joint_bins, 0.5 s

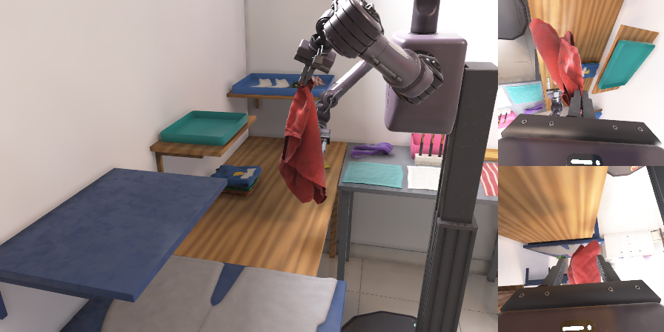R joints 77 74 -118 101 -22 41 33, 391 -202 1006, 0 85 -53, -100 0 0, 60. L joints 133 50 -89 135 -69 18 99, 391 52 1353, 41 -38 -83, 91 12 40, 3. Torso joints 898. Base. Camera 161 1365 1624, 28 -88 -39, -96 -29 -3

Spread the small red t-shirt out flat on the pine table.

128 128 128 128 129 128 128 139 132 117 120 119 127 135 78 0 129 128 128 128
